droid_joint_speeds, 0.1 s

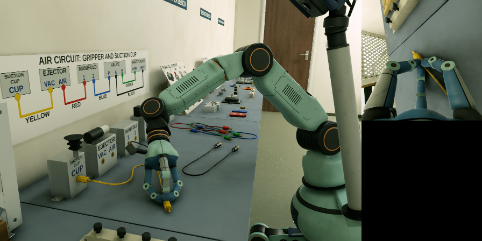R joints -35 28 81 47 64 70, 390 478 15, -36 67 -65, 33 -56 -76, 2, tips 0 -10 143, 8 3 142, -8 2 142. Torso joints 21. Base. Camera 176 1053 371, 28 -92 -26, -96 -29 0

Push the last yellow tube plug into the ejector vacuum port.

[0.00, -0.01, -0.01, -0.01, 0.01, 0.02, 0.97, 0.000, 0.000, 0.000, 0.000, 0.000, 0.000, 0.000, 0.000, 0.000, 0.000, 0.000, 0.000, 0.00]
